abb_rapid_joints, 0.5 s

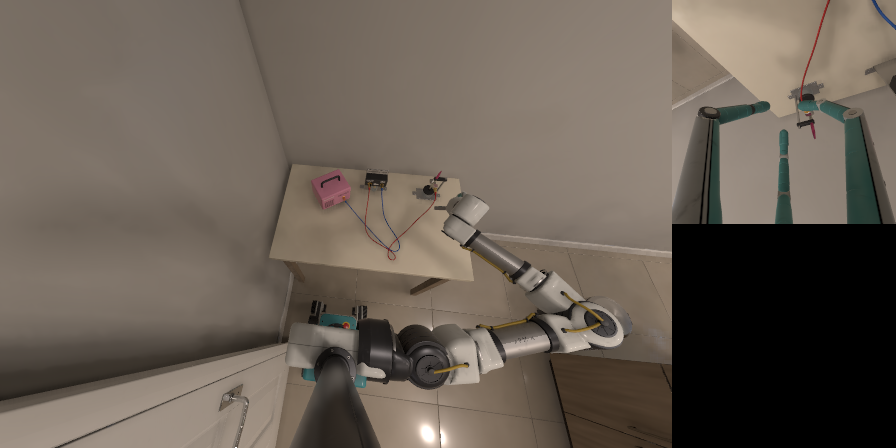R joints 117 78 -121 128 57 -73 24, 586 -428 241, 52 -21 -83, 75 58 32, 50, tips 0 -31 199, 27 16 200, -28 16 199. Torso joints 375. Camera 58 -3 1079, 43 5 -90, 11 -99 -1
MoveAbsJ [116.9,77.9,-120.6,128.2,56.5,-73.2,23.6], vmax, fine, tool0;
g_MoveTo 50.0;
Set_thumb [0.0,-31.1,199.2];
Set_index [27.2,15.7,199.6];
Set_middle [-27.6,15.7,199.4];
Set_torso [375.1];

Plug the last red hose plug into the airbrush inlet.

Stop;
